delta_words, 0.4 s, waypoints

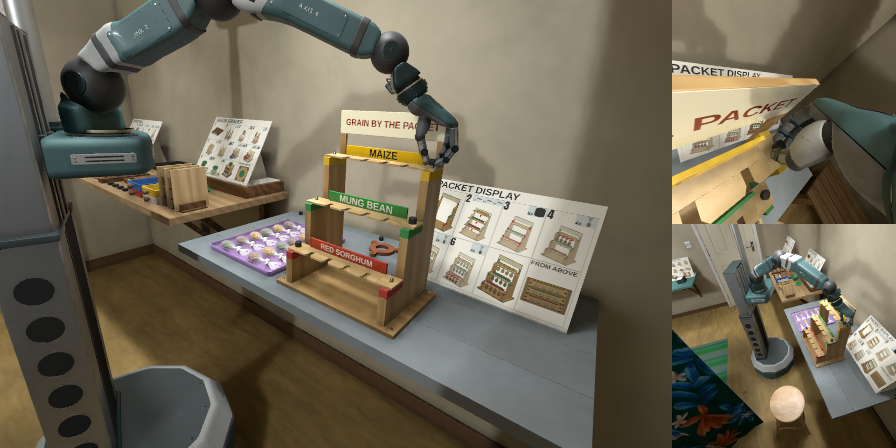R 218 93 732, 1 100 7, 99 1 -17, 8, tips 15 36 123, 24 59 125, 6 59 124. Base. Camera 446, 1 33 95, 100 -4 0

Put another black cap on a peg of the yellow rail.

R down 1 tipaway 0 open 7t500495500i500505501m500505500 B500500500
